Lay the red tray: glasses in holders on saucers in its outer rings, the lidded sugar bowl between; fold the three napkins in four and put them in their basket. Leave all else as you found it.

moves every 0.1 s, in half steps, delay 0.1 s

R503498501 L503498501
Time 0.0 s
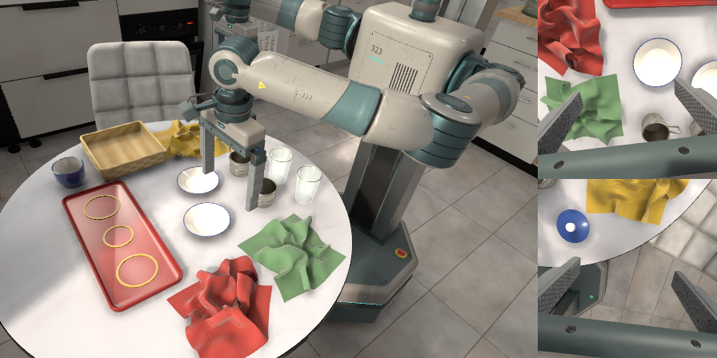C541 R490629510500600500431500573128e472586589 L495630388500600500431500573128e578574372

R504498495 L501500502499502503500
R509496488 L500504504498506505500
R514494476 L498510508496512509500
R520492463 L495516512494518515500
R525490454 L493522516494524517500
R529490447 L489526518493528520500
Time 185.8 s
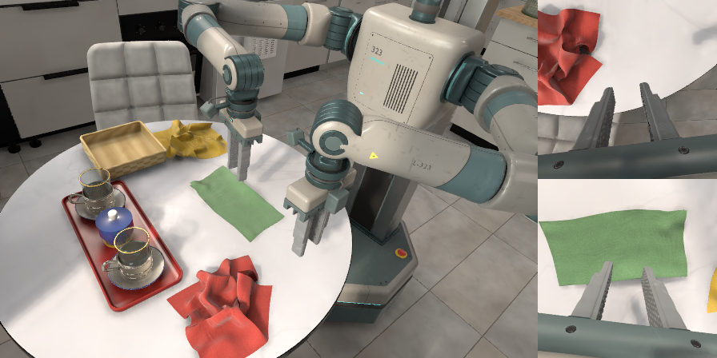C541 R498651426500600501447500585041e465582504 L535640361500600500573500569036e619581349

R505504481500472500500 L491498459
R502504487498478501500 L494498469
R503502494
hold
hold
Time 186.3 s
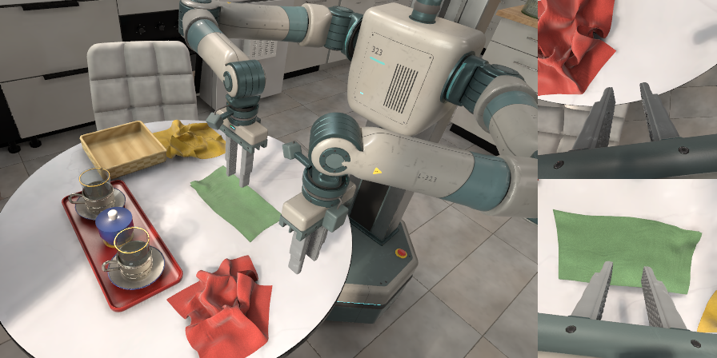C541 R499653422500600500432500573041e466583501 L533640352500600500573500568036e618581349

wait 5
L499498503
hold
hold
R498504501
R497514499
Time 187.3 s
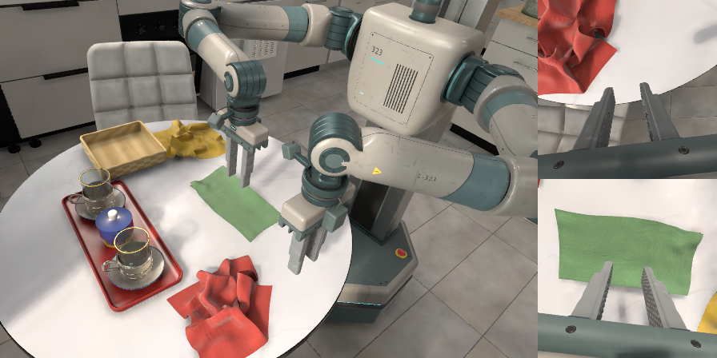C541 R499653422500600500431500573041e466583501 L533640352500600500573500568036e618581349

R496526498
R496536498e502516492
R495546496
R495550496500500500500
R496550498 L501496502
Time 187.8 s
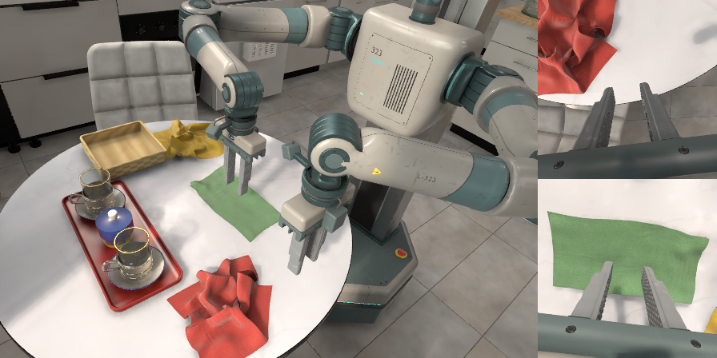C541 R498660421500600500431500573041e466585500 L533640352500600500573500568036e618581349

R497548499
R500540500
R501530502
R501516502
hold
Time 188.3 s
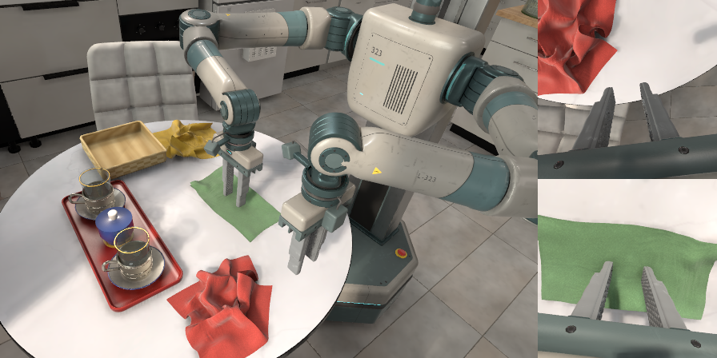C541 R498669421500600500431500573041e467591499 L533640352500600500573500568036e618581349

hold
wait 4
R499498503
hold
hold
hold
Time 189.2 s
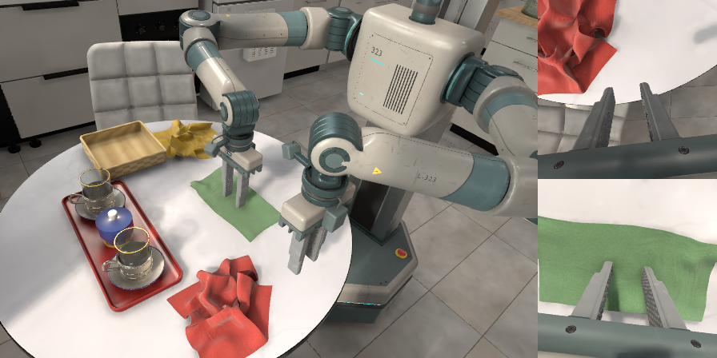C541 R498669421500600500431500573041e466592499 L533640352500600500573500568036e618581349

hold
R501502502
R501506502
R501508502
R501508502499500498489
R501508502
R501508502
